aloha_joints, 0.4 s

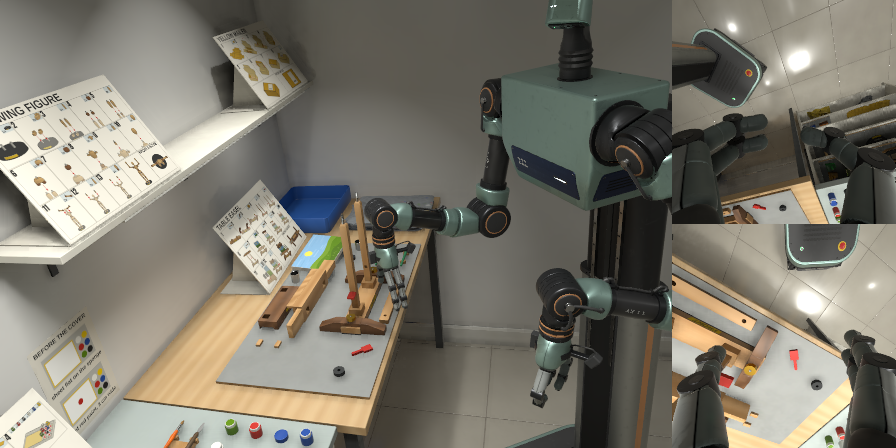R joints 5 0 107 0 -112 -90, 432 -237 163, 0 0 -100, 0 100 0, 126, tips 0 -75 146, 12 74 147, -12 74 147. L joints -22 24 133 25 -104 -129, 305 281 178, 7 -4 -100, 83 55 3, 32, tips 0 25 130, 12 -24 131, -12 -24 131. Torso joints 874. Base. Camera 823 995 992, -19 -88 -42, -95 28 -15
[-0.375, 0.425, 2.321, 0.437, -1.809, -2.248, 0.25, 0.000, 0.025, 0.130, 0.012, -0.024, 0.131, -0.012, -0.024, 0.131, 0.090, -0.001, 1.864, -0.003, -1.955, -1.572, 1.00, 0.000, -0.075, 0.146, 0.012, 0.074, 0.147, -0.012, 0.074, 0.147, 0.874, 0.000, 0.000, 0.000]

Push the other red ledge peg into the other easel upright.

[-0.374, 0.422, 2.320, 0.434, -1.812, -2.250, 0.25, 0.000, 0.026, 0.130, 0.012, -0.024, 0.131, -0.012, -0.024, 0.131, 0.090, 0.001, 1.863, 0.000, -1.954, -1.571, 1.00, 0.000, -0.075, 0.146, 0.012, 0.074, 0.147, -0.012, 0.074, 0.147, 0.874, -0.003, 0.000, 0.018]
